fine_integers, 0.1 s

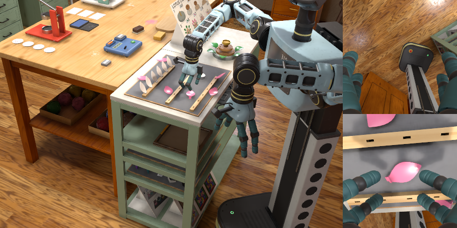R 339 -351 916, 1 0 -100, -70 -71 0, 46, tips 19 -31 115, 19 31 116, -19 32 115, -19 -31 115. L 431 349 1190, 0 0 -100, 24 -97 0, 112, tips 19 66 131, 19 -66 131, -19 -66 131, -19 66 131. Base. Camera 855 1163 1918, -22 -78 -59, -97 25 3
33853,-35102,91585,-29054,11919,-100,4608,1857,-3081,11502,1857,3146,11558,-1857,3176,11535,-1857,-3146,11517,43078,34868,118963,31143,3860,-13,11170,1857,6609,13105,1857,-6614,13101,-1857,-6614,13101,-1857,6611,13102,0,0,0

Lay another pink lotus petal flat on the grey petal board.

33809,-35129,91836,-26458,16875,-105,4453,1857,-2987,11405,1857,2869,11522,-1857,2892,11500,-1857,-2863,11482,43086,34868,118960,31147,3861,-19,11170,1857,6611,13104,1857,-6614,13101,-1857,-6613,13101,-1857,6614,13101,-20,-11,1
